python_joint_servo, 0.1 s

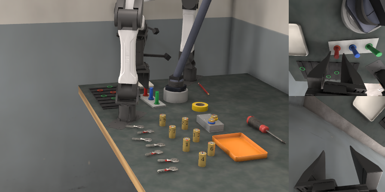R joints 12 -2 104 71 90 14, 301 -236 976, 10 3 -99, 3 100 3, 75. L joints 69 -2 122 60 91 104, 117 37 905, 1 -1 -100, -57 82 -1, 35. Camera -741 1737 1481, 43 -85 -31, -89 -46 2
right.servo_j([0.211, -0.028, 1.823, 1.238, 1.562, 0.244])
right.gripper.move(0.075)
left.servo_j([1.204, -0.037, 2.124, 1.044, 1.581, 1.813])
left.gripper.move(0.035)

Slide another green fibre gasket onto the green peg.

left.servo_j([1.192, -0.067, 2.056, 1.137, 1.581, 1.801])
